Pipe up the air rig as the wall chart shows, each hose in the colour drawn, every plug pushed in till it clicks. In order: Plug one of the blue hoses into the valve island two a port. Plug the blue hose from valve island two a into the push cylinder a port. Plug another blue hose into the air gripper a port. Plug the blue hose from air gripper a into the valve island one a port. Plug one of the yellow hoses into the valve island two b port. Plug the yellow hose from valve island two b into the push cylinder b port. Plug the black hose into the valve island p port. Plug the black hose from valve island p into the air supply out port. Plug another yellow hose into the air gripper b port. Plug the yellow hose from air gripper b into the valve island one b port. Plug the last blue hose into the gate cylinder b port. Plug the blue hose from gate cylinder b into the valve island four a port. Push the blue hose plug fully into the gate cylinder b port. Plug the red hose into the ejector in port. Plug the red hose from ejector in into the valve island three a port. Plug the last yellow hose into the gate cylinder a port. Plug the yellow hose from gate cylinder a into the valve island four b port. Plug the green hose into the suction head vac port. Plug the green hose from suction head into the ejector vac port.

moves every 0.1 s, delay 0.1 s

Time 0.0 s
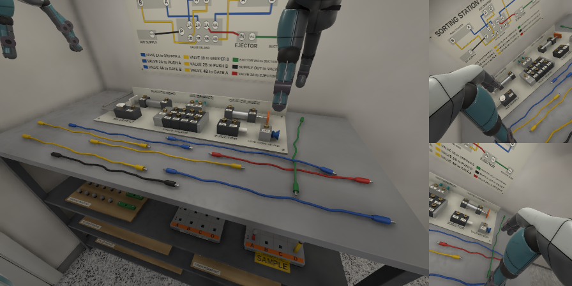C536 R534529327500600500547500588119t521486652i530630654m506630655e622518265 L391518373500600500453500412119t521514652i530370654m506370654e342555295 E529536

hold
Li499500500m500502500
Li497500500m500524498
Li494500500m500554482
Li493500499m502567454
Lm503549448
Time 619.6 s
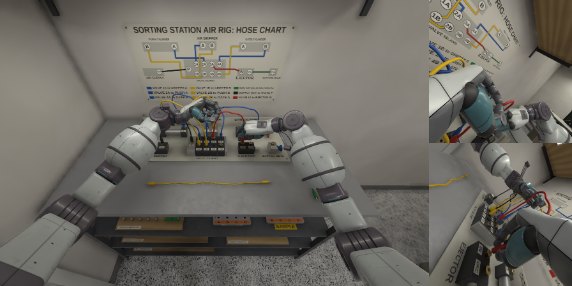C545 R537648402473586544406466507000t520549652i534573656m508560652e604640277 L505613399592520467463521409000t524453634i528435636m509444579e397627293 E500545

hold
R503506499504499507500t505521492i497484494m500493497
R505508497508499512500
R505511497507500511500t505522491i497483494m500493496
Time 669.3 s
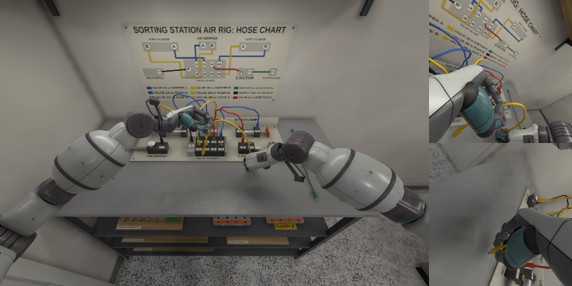C545 R546654365513586550401515501000t520548652i535573655m509560651e647609265 L498605373593532480483489402000t524453634i528435636m509444579e369619275 E500545

R507457519499500502500 L503503541511509491500
R509464527497501504500 L503503541512508491500
R512474538495502508500 L504502538511507492500
R513484545494503512500 L504502533510506493500
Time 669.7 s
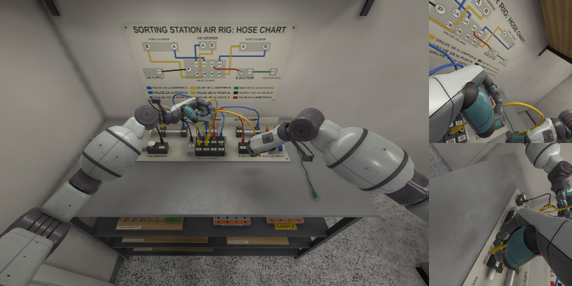C545 R548638373510587547401511501000t520548652i535573655m509560652e647604271 L499605389593524472470508405000t524453634i528435636m509444579e383626283 E500545

R514492550493503515500 L503501527508505494500
R514495552493503515500 L502501520506504496500
R511497553493504515500 L501501512504502497500
R506500552493504514500
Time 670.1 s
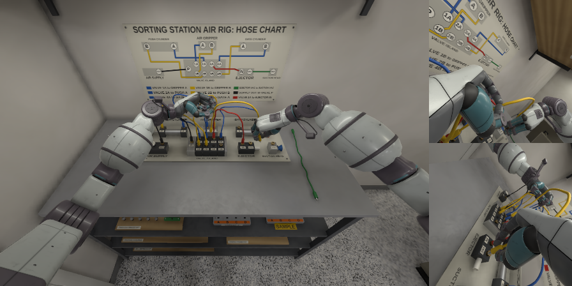C545 R553634393493592538401490505000t520548652i535573655m509560652e641605280 L500606398592521468464520409000t524453634i528435636m509444579e398630290 E500545

R496504550495503510500 L500501500500500500500
R485507548
R476510544500501501500
R471513540
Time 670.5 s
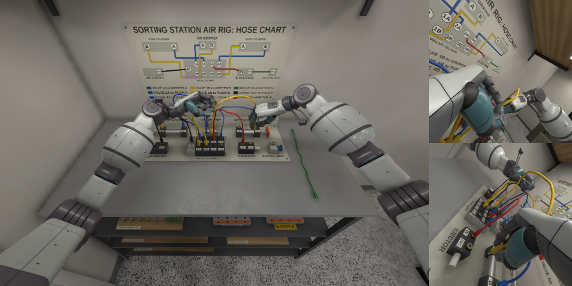C545 R550636414482593531403478509000t520548652i534573655m509560652e627608294 L500606399592520468464521409000t524453634i528435636m509444579e400631291 E500545

R473513535
R476510530e471495525 L500499500
R481508523
R485506517
